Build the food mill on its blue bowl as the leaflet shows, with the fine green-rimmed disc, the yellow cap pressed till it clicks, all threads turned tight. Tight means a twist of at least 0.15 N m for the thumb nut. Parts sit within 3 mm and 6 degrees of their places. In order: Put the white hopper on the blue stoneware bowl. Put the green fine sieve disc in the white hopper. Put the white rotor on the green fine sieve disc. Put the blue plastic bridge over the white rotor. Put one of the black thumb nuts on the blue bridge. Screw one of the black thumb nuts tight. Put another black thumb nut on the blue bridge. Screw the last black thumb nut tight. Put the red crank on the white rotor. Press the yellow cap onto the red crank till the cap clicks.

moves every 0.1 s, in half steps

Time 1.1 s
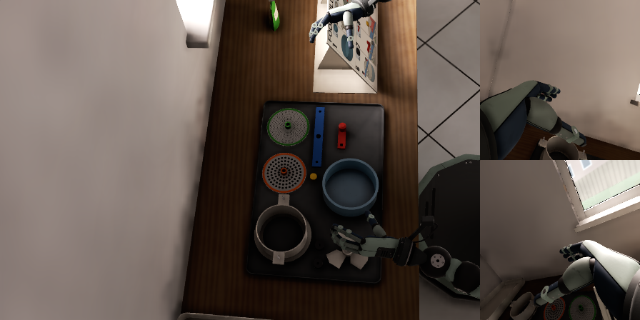C563 R515832490470520407405491529080t513490603i518589604m503590605r489590602e602784529 L519844372443523579579540546081t513510603i518411604m503411605r489410602e630857320

R502498502 L502498502
R502492502 L502492502
R504478502e500482500 L502478500e498480500
R504464500e498466500 L504462500e500464500
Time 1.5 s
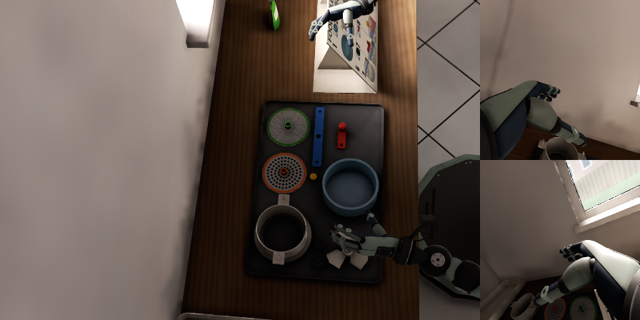C563 R515829491470520407405491529080t513490603i518589604m503590605r489590602e603782529 L519841372443523579580539546081t513510603i518411604m503411605r489410602e630856320

R504456500e496458502 L504456500e500456500
R504462502e494462501 L504462502e498458500
R502476502e496476502 L502474502e498470500
hold
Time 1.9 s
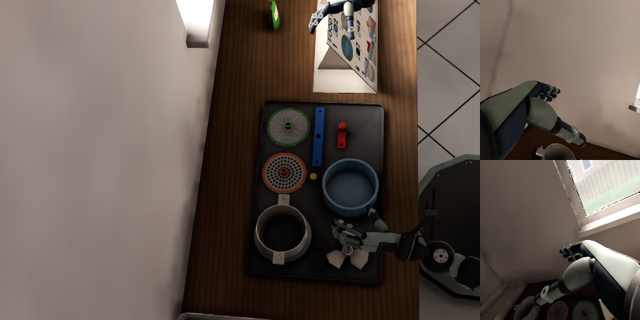C563 R516822490470520407405491529080t513490603i518589604m503590605r489590602e602774529 L519835372443523579580539546081t513510603i518411604m503411605r489410602e630847320

hold
hold
hold
hold
B500497501
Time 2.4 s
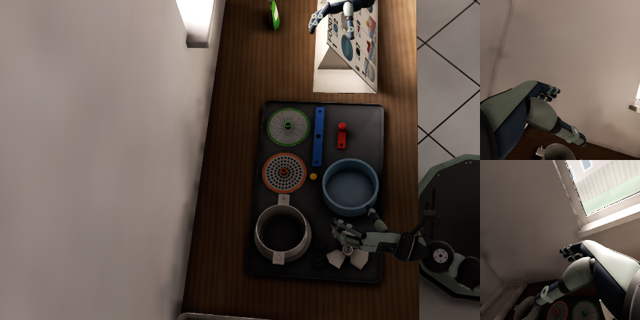C563 R516822490470520407405491529080t513490603i518589604m503590605r489590602e602774530 L519835372443523579580539546081t513510603i518411604m503411605r489410602e630847320

B501486503
B503471506
B504456509
B505447511
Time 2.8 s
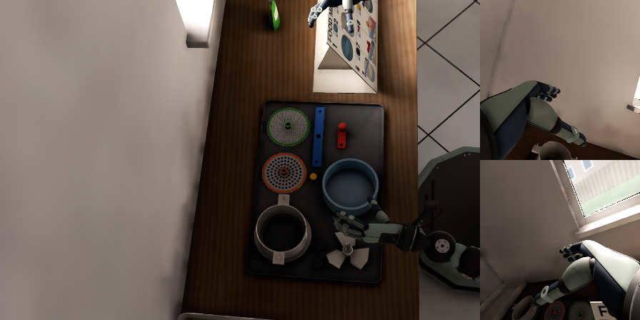C563 R515822498471520406404491527080t513490603i518589604m503590605r489590602e602774540 L521835380442523578579539547081t513510603i518411604m503411605r489410602e632847330

B505445511
B504450510
B503460508
B502474506
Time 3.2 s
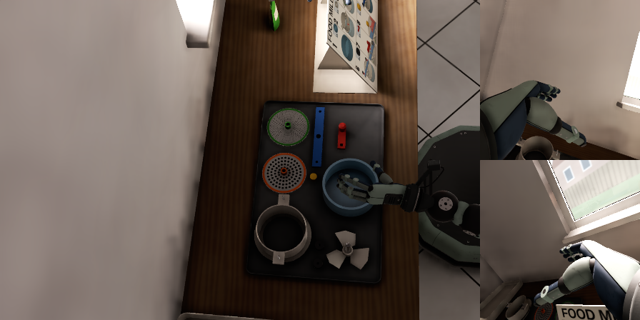C563 R516822518474519405403491524080t513490603i518589604m503590605r489590602e600774560 L525834400439523576577540549081t513510603i518411604m503411605r489410602e638847351

B501489503
hold
hold
hold
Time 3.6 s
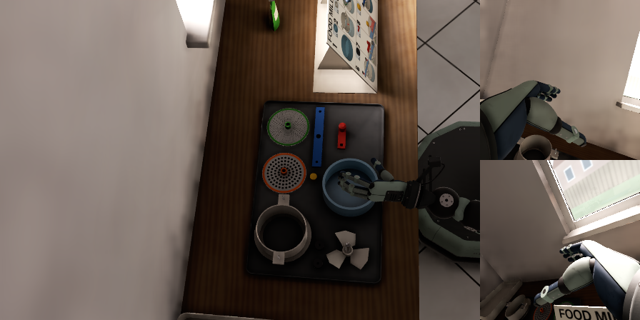C563 R516822518475520405403491524080t513490603i518589604m503590605r489590602e600774562 L525835400439523576577539550081t513510603i518411604m503411605r489410602e639847354

hold
hold
hold
hold
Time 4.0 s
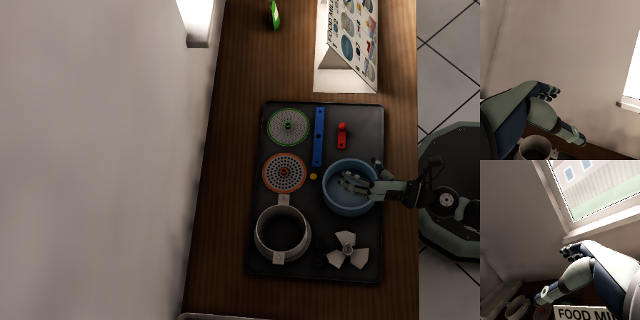C563 R516822519475520405403491524080t513490603i518589604m503590605r489590602e600774562 L525835401439523576577540550081t513510603i518411604m503411605r489410602e639847354

hold
L498506498494500501500t500498501i500502501m500502500r500502500
L492512497490502503500t500495501i500505501m500506500r500506500
L487520494484502502500t500492501i500509501m500509500r500509500
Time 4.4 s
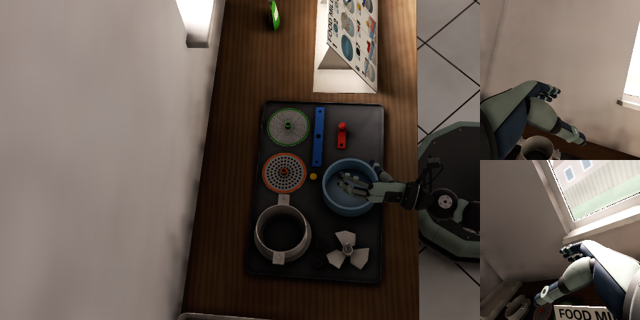C563 R516822519475520405403491524080t513490603i518589604m503590605r489590602e600774562 L524836400439525575577542548081t513508604i518413605m503412605r489412602e638847354

L481524491479502503500t500490500i500510500m500511500r500510500
L478532487475504503500t500489500i500510500m500511500r500511500
L474536486471506502500t500489500i500510500m500511500r500511500
L470542484467508504500t500489500i500511500m500511500r500511500
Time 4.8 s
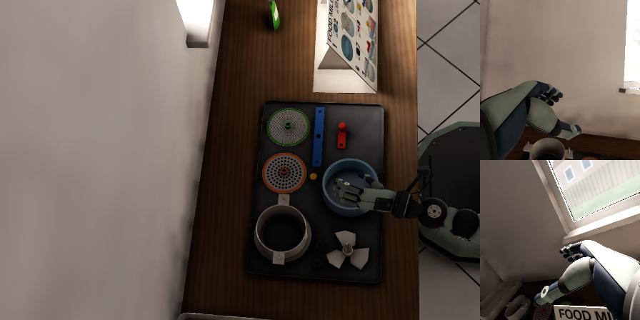C563 R516822519475520405403491524080t513490603i518589604m503590605r489590602e600774562 L519844397441538571578551537058t513496604i518426605m503426605r490425602e634844353

L466546483463510505500t500488500i500511500m500511500r500511500
L464550483461510503500t500489500i500511500m500512500r500512500
L462550481461512503500t500499500i500501500m500501500r500506500
L462550481461514503500t500493499i500505499m500502499r500506500
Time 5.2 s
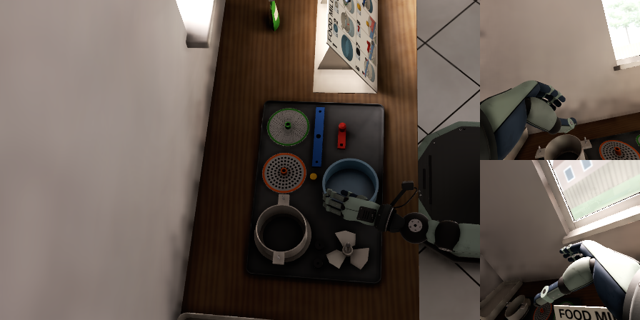C563 R516822519475520405403491524080t513490603i518589604m503590605r489590602e600774562 L511855393445555563578560515034t513485605i518438605m503438605r490438602e625839351

L464550483462514501500t500501500i500502500m500502500r500501500
L462550483462514501500t500497500i500505500m500505500r500502500
L462552483462516501500i500501500m500502500r500501500
L462552483462518499500t501488498i500506499m500502499
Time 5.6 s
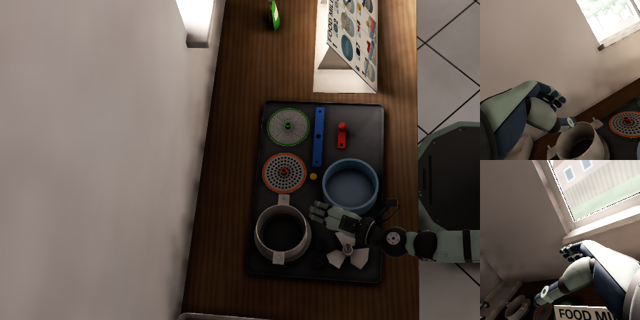C563 R516822519475520405403491524080t513490603i518589604m503590605r489590602e600774562 L503867388452571551578561488030t513483604i518441605m503440605r490440602e612832352

L464550483464518497500t500499500i500501500m500501500
L466550483466518497500t500499500m500500501
L468548485468518498500t500493499i500504500m500503500
L471542488472516496500t500501500i500499500m500501500
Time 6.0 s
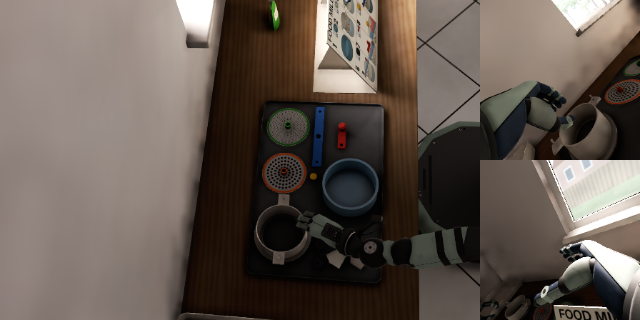C563 R516822519475520405403491524080t513490603i518589604m503590605r489590602e600774562 L495879384460583538576554463024t513479604i518443605m503441605r490441602e598827356

L475536491476514497500
L481530493480512497500
L485526494484510498500
L490520497488506498500
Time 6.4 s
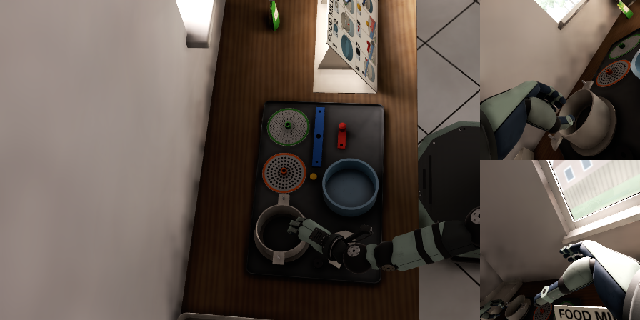C563 R516822519475520405403491524080t513490603i518589604m503590605r489590602e600774562 L490886381465589528573545448025t513480604i518442605m504442605r490441602e588826361

L496514499492504499500
L500506500
hold
hold
hold
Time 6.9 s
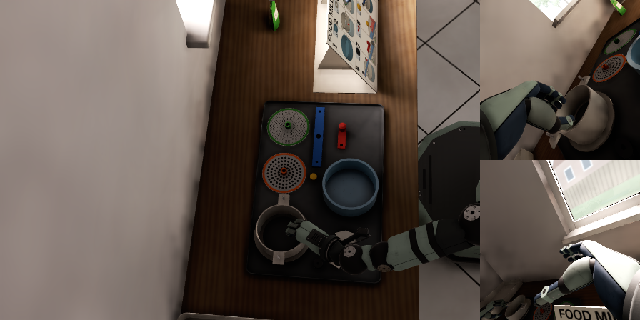C563 R516822519475520405403491524080t513490603i518589604m503590605r489590602e600774562 L489889381466590526572543445026t513480604i518441605m504442605r490441602e585826362

hold
L504496503
L506494503
hold
hold
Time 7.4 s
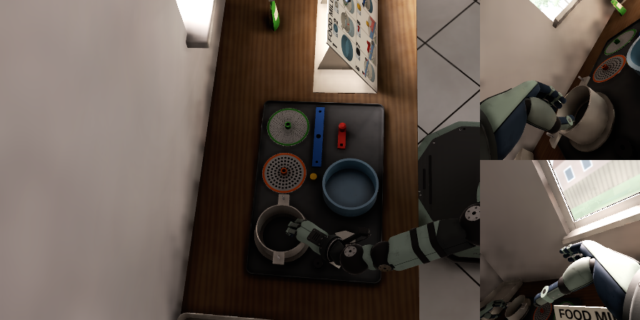C563 R516822519475520405403491524080t513490603i518589604m503590605r489590602e600774562 L490888381466590526572543446026t513480604i518441605m504442605r490441602e586826362

hold
L500502498
L501508492
L502516488
L500522488
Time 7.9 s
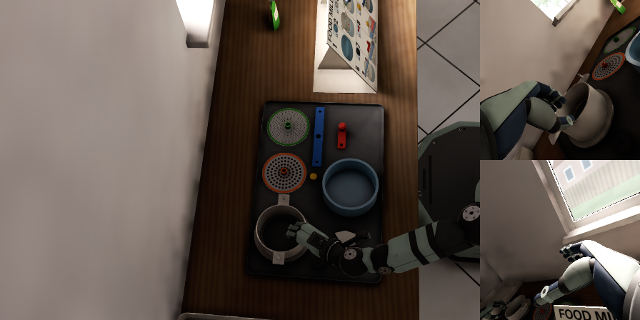C563 R516822519475520405403491524080t513490603i518589604m503590605r489590602e600774562 L489890379466590526572543445026t513480604i518441605m504442605r490441602e585828363

L501530492
L502536498
L502532502
L504528503
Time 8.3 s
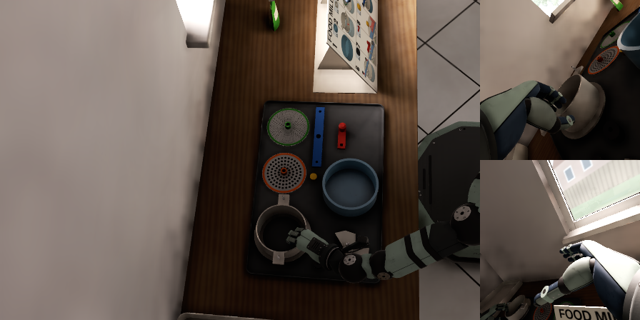C563 R516822519475520405403491524080t513490603i518589604m503590605r489590602e600774562 L489898378466591526572542445026t513480604i518441605m504442605r490441602e582832365

L504518503
L504514503
L502506502
hold
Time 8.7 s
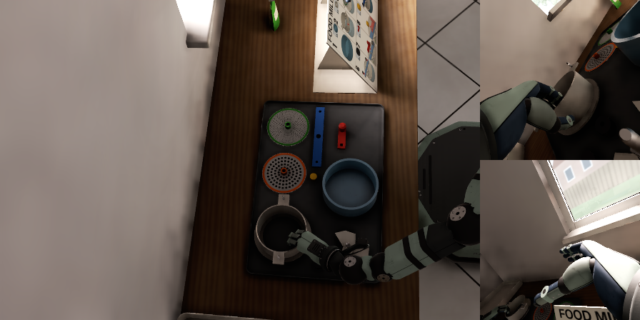C563 R516822519475520405403491524080t513490603i518589604m503590605r489590602e600774562 L489901378466590526572543445026t513480604i518441605m504442605r490441602e581835366

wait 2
Lt500498500i500503500m500503500r500504500
Lt500497500i500504500m500505500r500505500
Li500504500r500505500
Lt500497500i500504500m500505500r500505500
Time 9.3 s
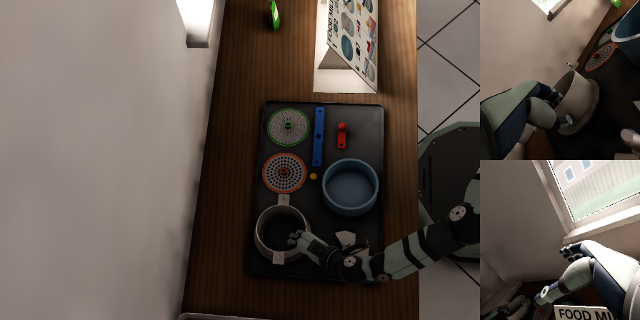C563 R516822519475520405403491524080t513490603i518589604m503590605r489590602e600774562 L489901378466590526572543445020t513478604i518445605m504446605r490445602e581835366

Lt500497500i500504500m500505500r500505500
Li500504500m500505500r500505500
Lt500497500i500505500m500505500r500505500
Lt499497500i500505500m500505500r500505500
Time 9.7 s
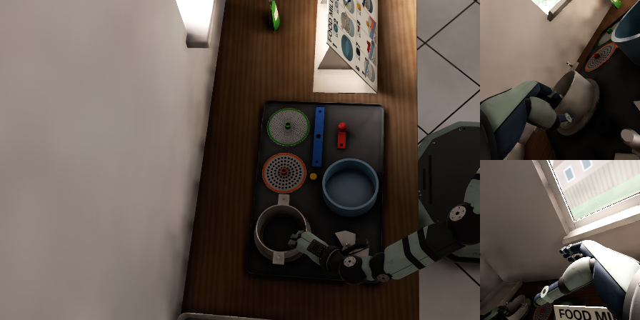C563 R516822519475520405403491524080t513490603i518589604m503590605r489590602e600774562 L489901378466590526572543445012t513475604i518449605m504451605r490450603e581835366

Li500505500m500505500r500500499
Lt500497501i500505500m500505500r500500499
Lt500497501i500505500m500504500
Lt500496500i500505500m500501500
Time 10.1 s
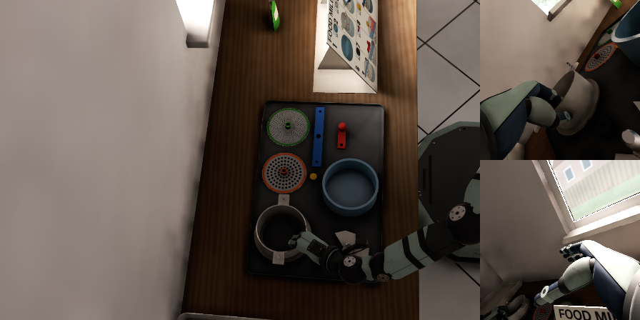C563 R516822519475520405403491524080t513490603i518589604m503590605r489590602e600774562 L489901378466590526572543445004t513472605i518455606m503456606r489450602e581835366

Lt500494500i500503500
Lt500494498i500504498m500503499
Lt502484494i499510495m500505497r500502500
Lt503476489i498515493m500508496r501504499
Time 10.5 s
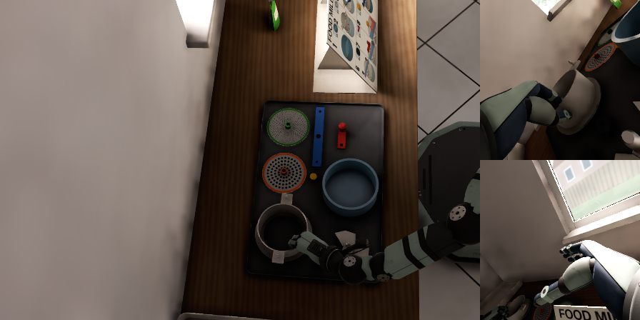C563 R516822519475520405403491524080t513490603i518589604m503590605r489590602e600774562 L489901378466591525572542445001t512470605i518457605m503457606r489450602e581835366

L502490502500500500500t503475488m501509495
L502474502r501504498
L506454503m501508496
L511438506500498502500
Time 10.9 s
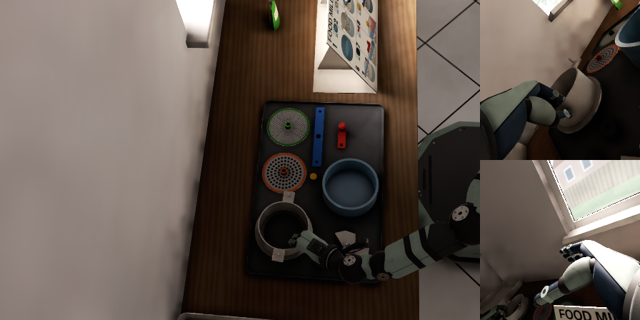C563 R515822519475520405403491524080t513490603i518589604m503590605r489590602e600774562 L489897378467591525573542445000t513470604i522459605m504458605r490451602e583831364

L524430513
L545428526500496500500
L562440537500494500500e582484459
L575454545500494500500
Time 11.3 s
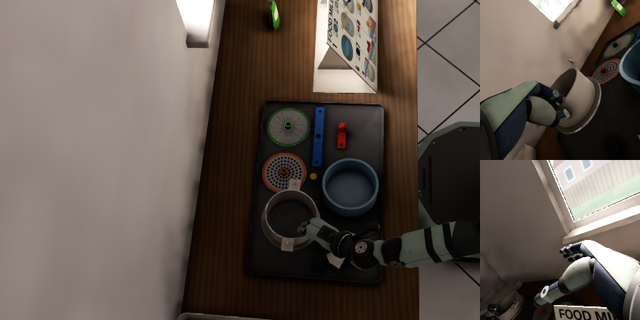C563 R515822519475520405403491524080t513490603i518589604m503590605r489590602e600774562 L495885382466591525574542447000t513470604i522459605m503458605r490452601e596824357

L582470550500496500500t503474488i494512493r500502499
L583482554500496500500
L583490554
L583494554500496500500
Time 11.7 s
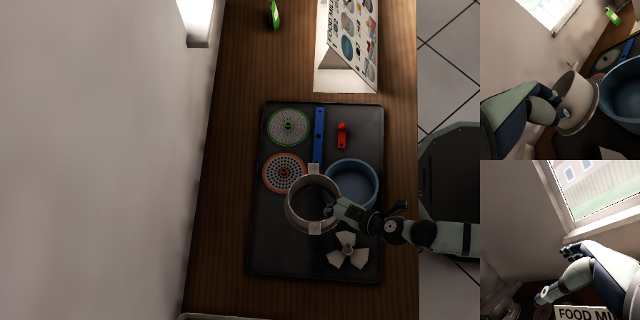C563 R516822519475520405403491524080t513490603i518589604m503590605r489590602e600774562 L514880394465591523576542450000t513469604i518458605m503458605r490452601e615836352

L583496554500496500500
L582498552500496502500
L572500546
L563500541502498500500
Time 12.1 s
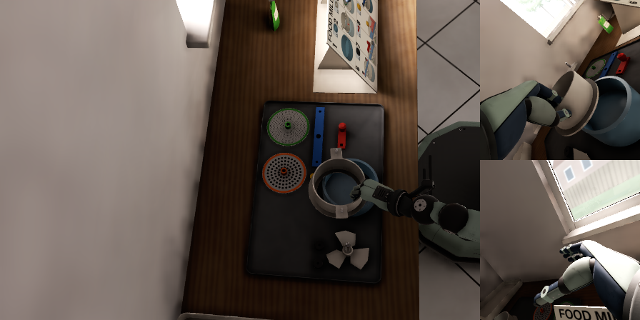C563 R516822519475520405403491524080t513490603i518589604m503590605r489590602e600774562 L531880404464591521577542453000t513469604i518458605m503458605r490452601e629848353

L548500531502498500500
L533502521500498500500
L518502513
L509500507
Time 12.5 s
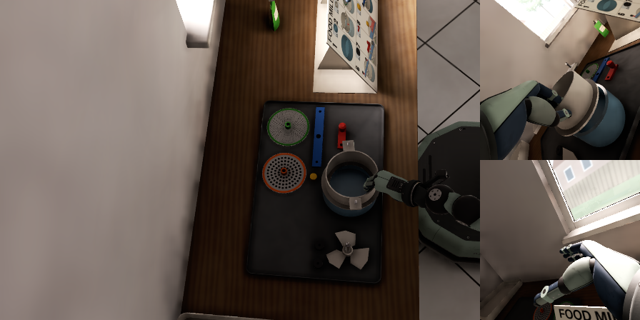C563 R516822519475520405403491524080t513490603i518589604m503590605r489590602e600774562 L538881409464591521578542454000t513469604i518458605m503458605r490452601e635851354

L504498503
hold
hold
L499496504500500498500
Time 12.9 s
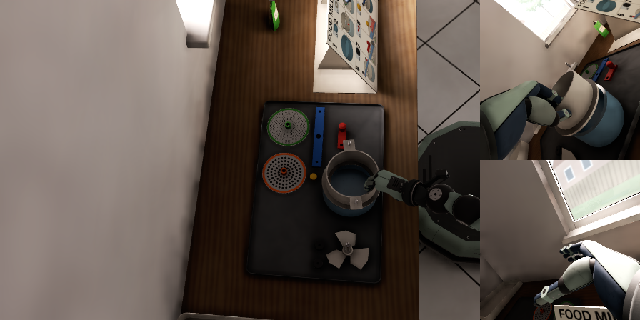C563 R516822519475520405403491524080t513490603i518589604m503590605r489590602e600774562 L538881409464591521578542454000t513469604i518458605m503458605r490452601e635851355

L497496506497502494500
L497498508495502491500
L495498509493502489500
L497496508493502489500
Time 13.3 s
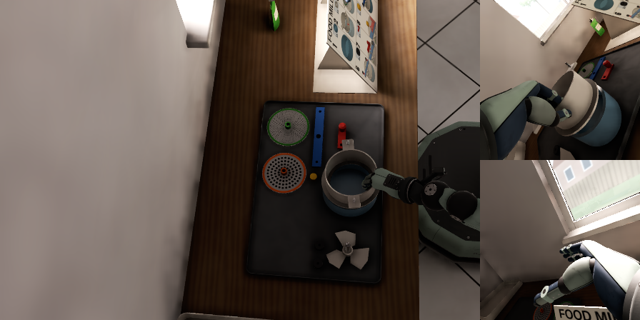C563 R516822519475520405403491524080t513490603i518589604m503590605r489590602e600774562 L537882411470594519580535452000t513469604i518458605m503458605r490452601e629846353

L499496506495502493500
L501504504498502498500
L502512502t502476489i498514494m501508495
L502514502
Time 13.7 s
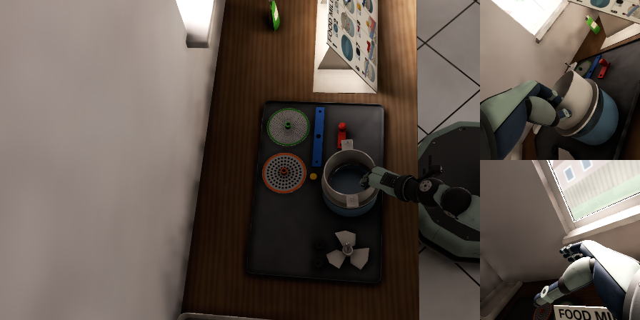C563 R516822519475520405403491524080t513490603i518589604m503590605r489590602e600774562 L537883411474595517581531450000t513469604i518457605m503458605r490452601e626843352

L502510502
L502508502502500502500t503476489m502509495r500501500
L502506500503500505500
L504508499505500509500
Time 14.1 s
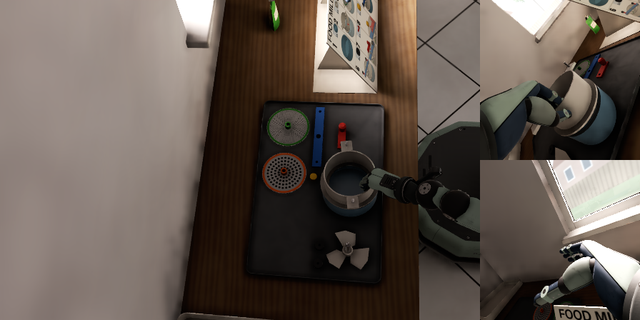C563 R516822519475520405403491524080t513490603i518589604m503590605r489590602e600774562 L537885411473595518580532450000t513469604i518458605m501459605r490453601e627844352

L506512499505500511500
L506512497505500511500
L506512499505500509500
L504506499503498506500
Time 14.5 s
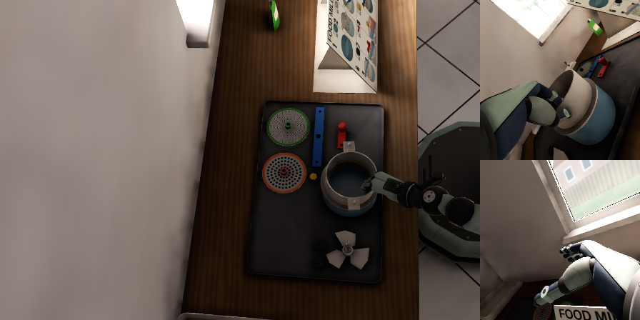C563 R516822519475520405403491524080t513490603i518589604m503590605r489590602e600774562 L538888411466592521578540451000t513469604i518458605m502458605r490453601e632849354

hold
hold
L504500501
L506500501502502500500
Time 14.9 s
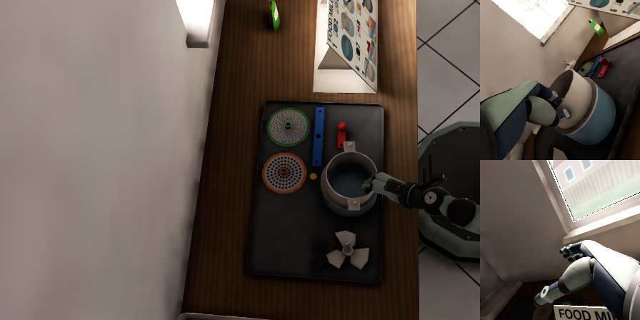C563 R516822519475520405403491524080t513490603i518589604m503590605r489590602e600774562 L538888411465591521578541452000t513469604i518458605m502458605r490453601e633849354

L506500501
L504500501500500500500
hold
L502500502
